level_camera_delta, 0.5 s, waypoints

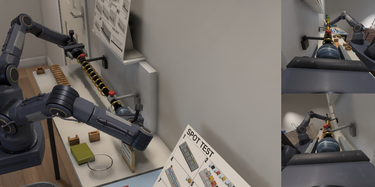R -98 807 1366, -39 0 92, 90 22 38, 70. L -345 807 1944, 39 0 -92, -92 4 -39, 69. Base. Camera 954, -1 47 88, 100 2 0

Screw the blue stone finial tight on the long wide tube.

R500500500514500469481 L501500500523500444482 B500500500
